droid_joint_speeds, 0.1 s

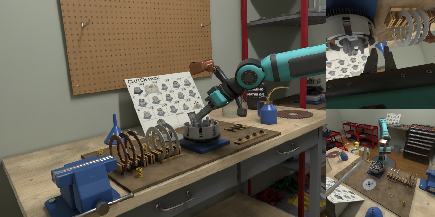R joints -27 -13 112 -11 31 19, 632 262 146, 73 26 -63, -28 96 7, 16. Camera 3 968 361, 75 -64 -19, -66 -75 -8

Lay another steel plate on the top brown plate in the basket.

[-0.27, 0.18, -0.22, -0.52, 0.44, 0.78, 0.86]
